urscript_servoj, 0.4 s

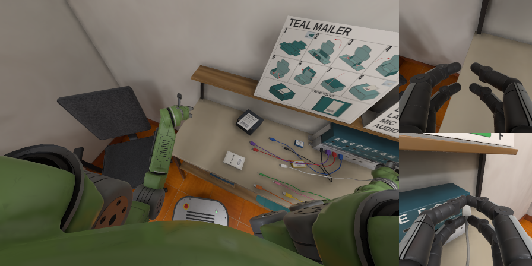R joints 69 -4 60 30 86 -17 8, 382 -822 165, 57 -81 -11, -81 -58 6, 0, tips 18 -3 146, 18 6 146, -18 10 148, -18 -8 148. L joints -6 -28 58 89 151 85 -109, 585 156 161, 74 -2 -67, -2 -100 1, 13, tips 18 15 146, 18 -14 147, -18 -14 147, -18 14 147. Torso joints 701. Base. Camera 100 7 733, 52 7 -85, 13 -99 0
servoj([1.2097, -0.0759, 1.0414, 0.5300, 1.4965, -0.2899, 0.1338]) # right
rq_move(255) # right
set_thumb([0.018, -0.003, 0.146]) # right
set_index([0.018, 0.006, 0.146]) # right
set_middle([-0.018, 0.010, 0.148]) # right
set_ring([-0.018, -0.008, 0.148]) # right
servoj([-0.1126, -0.4970, 1.0208, 1.5600, 2.6441, 1.4812, -1.9095]) # left
rq_move(228) # left
set_thumb([0.018, 0.015, 0.146]) # left
set_index([0.018, -0.014, 0.147]) # left
set_middle([-0.018, -0.014, 0.147]) # left
set_ring([-0.018, 0.014, 0.147]) # left
set_torso([0.701])
set_base([0.000, 0.000, 0.0000])

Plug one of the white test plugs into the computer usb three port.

servoj([1.3193, -0.0380, 1.0311, 0.4618, 1.5586, -0.7606, 0.2402]) # right
set_thumb([0.018, 0.026, 0.126]) # right
set_index([0.018, -0.035, 0.115]) # right
set_middle([-0.018, -0.034, 0.114]) # right
set_ring([-0.018, 0.035, 0.114]) # right
rq_move(229) # left
set_thumb([0.018, 0.015, 0.147]) # left
set_index([0.018, -0.015, 0.147]) # left
set_middle([-0.018, -0.015, 0.147]) # left
set_ring([-0.018, 0.015, 0.147]) # left
set_base([0.000, 0.000, 0.0003])
